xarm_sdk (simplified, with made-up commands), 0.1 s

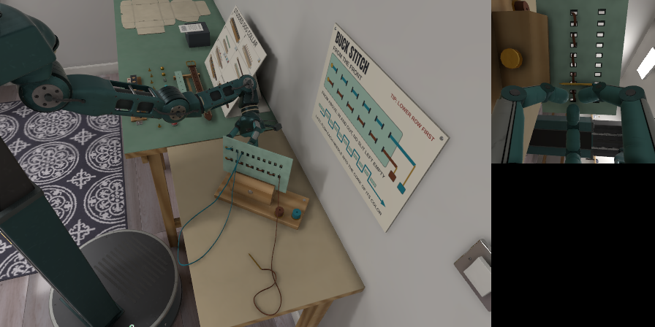R 416 -350 144, -88 -47 -7, -29 42 86, 16, tips 0 -16 136, 14 8 137, -14 8 137. Base. Camera -194 -753 889, 56 37 -74, 59 -81 4
arm.set_servo_cartesian([416.3, -349.5, 144.1, 94.3, -30.4, -64.1])
arm.set_gripper_position(91)
arm.move_thumb(0.0, -16.1, 136.5)
arm.move_index(14.4, 8.3, 136.9)
arm.move_middle(-13.8, 8.0, 136.8)
base.move(0.0, 0.0, 0.0)

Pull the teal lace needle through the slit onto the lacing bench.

arm.set_servo_cartesian([415.8, -347.0, 142.2, 94.8, -30.3, -65.3])
arm.set_gripper_position(94)
arm.move_index(14.0, 8.6, 136.8)
arm.move_middle(-13.9, 8.0, 136.7)
